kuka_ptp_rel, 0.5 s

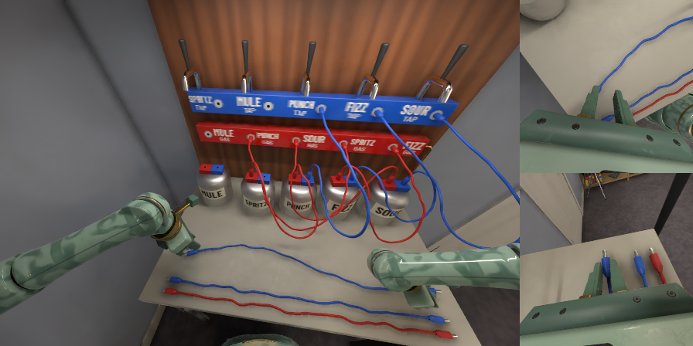R joints 69 62 -123 116 83 -127 38, 252 -476 38, -9 -79 -61, -99 11 0, 15. L joints 35 52 -52 125 83 -100 -141, 376 199 95, 15 -18 -97, -78 -63 0, 27. Torso joints 374. Base. Camera 136 -2 615, 72 -1 -69, -2 -100 0

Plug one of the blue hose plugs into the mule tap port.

R: GRIP(0.2)
L: PTP_REL {A1 1.59, A2 -0.92, A3 -0.50, A4 0.65, A5 0.78, A6 -2.32, A7 6.22}
